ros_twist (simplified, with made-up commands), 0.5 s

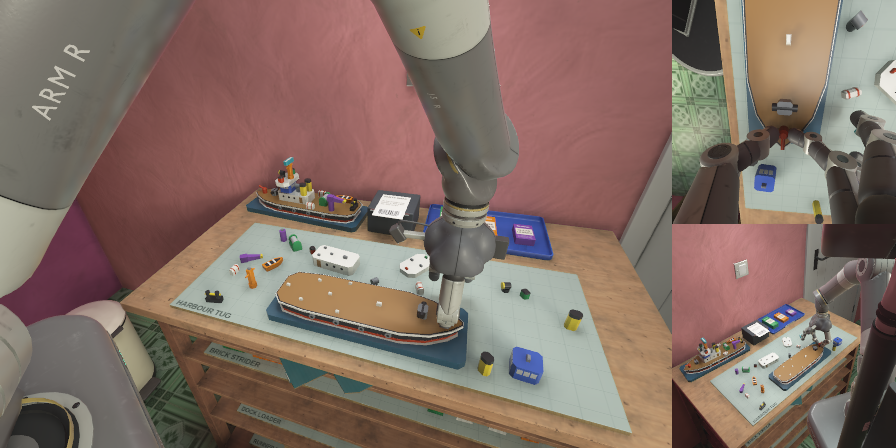R 587 -87 73, -4 -1 -100, 89 45 -5, 10, tips 0 -18 175, 30 95 176, 0 15 178, -30 105 172. Base. Camera 191 -269 505, 56 64 -53, 73 -68 -5

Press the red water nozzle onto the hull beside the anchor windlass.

twist: {linear: {x: 0.000, y: 0.001, z: -0.017}, angular: {x: 0.00, y: 0.00, z: 0.00}}
gripper: {position: 0.000}
thumb: {thumb_x: 0.000, thumb_y: 0.045, thumb_z: -0.027}
index: {index_x: 0.000, index_y: 0.007, index_z: -0.003}
middle: {middle_x: 0.000, middle_y: -0.065, middle_z: -0.043}
ring: {ring_x: 0.000, ring_y: 0.006, ring_z: -0.004}
cmd_vel: {linear: {x: 0.000, y: 0.000}, angular: {z: 0.000}}
